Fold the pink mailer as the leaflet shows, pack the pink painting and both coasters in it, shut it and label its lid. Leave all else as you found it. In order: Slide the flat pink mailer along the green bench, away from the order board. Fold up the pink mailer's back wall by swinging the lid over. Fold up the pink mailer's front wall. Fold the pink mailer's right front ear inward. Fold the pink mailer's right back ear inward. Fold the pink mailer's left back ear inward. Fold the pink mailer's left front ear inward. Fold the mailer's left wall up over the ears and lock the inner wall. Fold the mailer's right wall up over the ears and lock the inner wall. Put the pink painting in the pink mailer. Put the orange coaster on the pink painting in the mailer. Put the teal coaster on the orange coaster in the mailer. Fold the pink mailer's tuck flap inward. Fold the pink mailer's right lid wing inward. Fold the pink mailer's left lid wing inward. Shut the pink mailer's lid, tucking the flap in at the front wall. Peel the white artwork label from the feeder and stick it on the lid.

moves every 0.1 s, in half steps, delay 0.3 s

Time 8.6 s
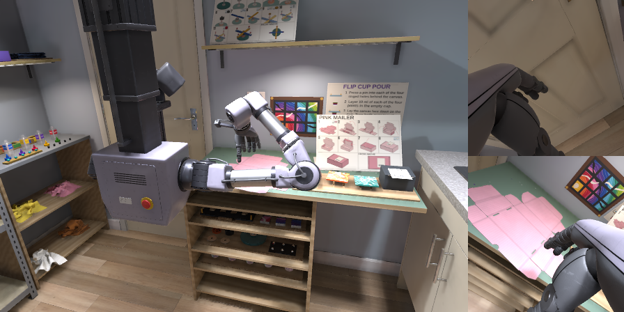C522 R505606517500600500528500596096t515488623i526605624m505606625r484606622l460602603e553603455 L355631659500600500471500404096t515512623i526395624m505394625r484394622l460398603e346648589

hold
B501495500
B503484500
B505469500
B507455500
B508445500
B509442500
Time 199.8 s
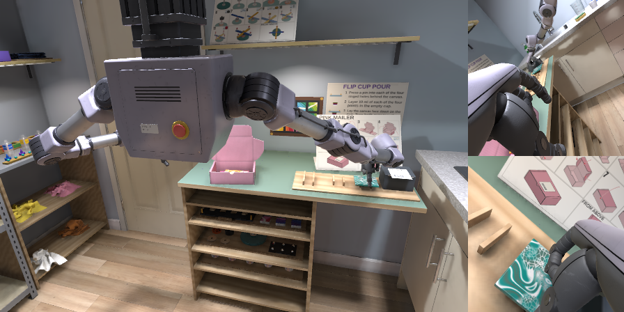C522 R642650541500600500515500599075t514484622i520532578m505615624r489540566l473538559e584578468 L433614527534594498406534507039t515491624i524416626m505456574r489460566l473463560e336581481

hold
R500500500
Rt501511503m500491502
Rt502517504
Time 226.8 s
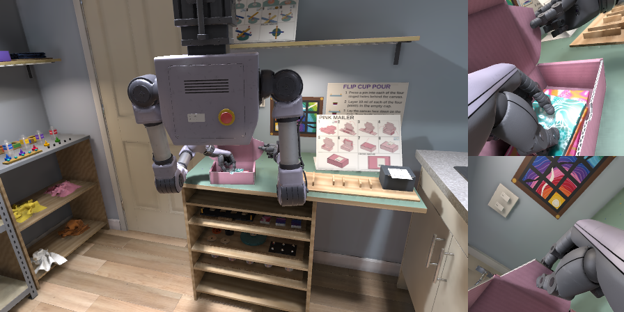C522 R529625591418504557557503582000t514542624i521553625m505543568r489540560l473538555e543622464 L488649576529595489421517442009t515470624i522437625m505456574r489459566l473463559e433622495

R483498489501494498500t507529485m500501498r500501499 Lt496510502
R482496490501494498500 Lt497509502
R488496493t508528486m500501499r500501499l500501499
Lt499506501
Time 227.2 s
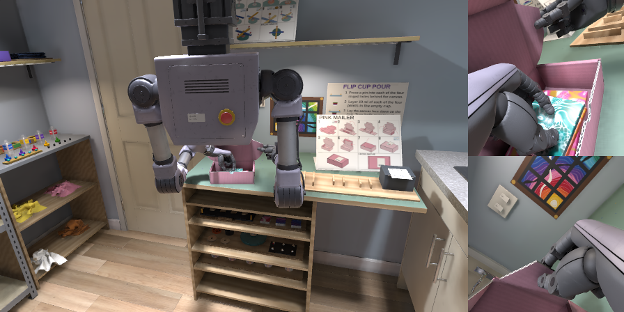C522 R527625588419504558558504581000t513544623i521553626m505543565r488541557l473539552e540621461 L488649577529595489421517442009t513471624i522437625m505456574r489459566l473463559e433622495

hold
Lt500505501
R492498498t506521490i498475487
R489500492500494500500t502507498i499491497
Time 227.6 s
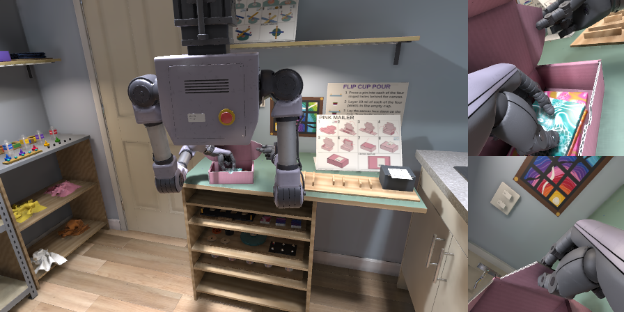C522 R525625586418504557557503582000t513545623i521554626m505545563r488542556l472540551e540621460 L488648577528595489421517442012t513473625i522437625m505456574r489459566l473463559e433622495

R485504485500490500500t500499500i500501500 Lt500504501
R480504482 Lt500503501
R477500483t500499499i500499499 Lt501503500
R476500485t500500499i500499499
R475500487t500499499i500500499 Lt501503501
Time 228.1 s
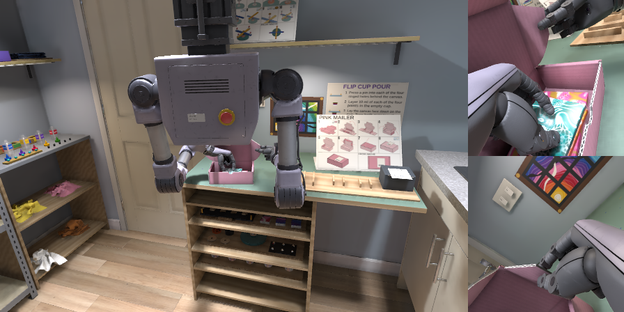C522 R524625585416505554554503584000t513543624i521557626m505545563r488542556l472540551e541621459 L488649577528595489421517442011t514473625i522437625m505456574r489459566l473463559e433622495

R473498490501498498500t501493500i500503499m500499503r500499503l500499502 Lt501502501
R473498490t502488500i501506499m500499507r500498506l500499504
R474500493t503485500i501508499m500498507r500498507l500499505 Lt501501501
R478502495t502486500i501510498m500500506r500499506l500499505
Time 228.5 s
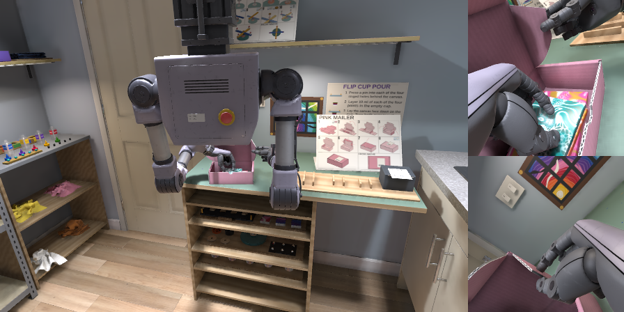C522 R520625582416505554554503584000t513538624i522561626m505545563r488542556l472540551e537621457 L488649577528595489421517442011t514472624i522437625m505456574r489459566l473463559e433622495

R483502493t500489500i501511498m500500505r500500504l500499504
Rt499491500i501512498l500499503 Lt501501501
R504502493i501510499
R517500493i501506500r500500501
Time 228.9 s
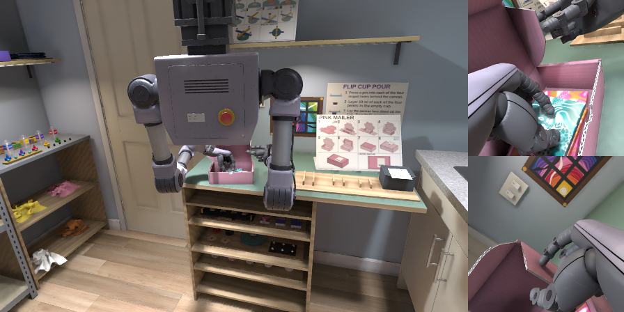C522 R515625581416505554554503584022t516522624i523574625m505543571r489540564l473538557e532620456 L487649577528595489420517442010t515471625i522437625m505456574r489459566l473463559e433622495

R530500498i500502501
R538502505i500498501
R545502509i499496502
R550500504i499494501 Lt500503500
